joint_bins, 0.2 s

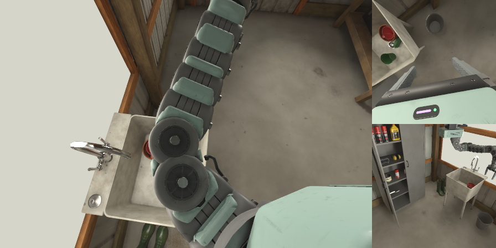R joints 20 34 33 4 -12 -36 -89, 317 -580 1199, -1 0 -100, 1 -100 0, 110. Torso joints 431. Base. Camera 244 -50 1733, 16 -33 -93, -90 -43 0

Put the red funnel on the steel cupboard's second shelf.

120 126 127 128 129 130 136 255 128 128 128 128
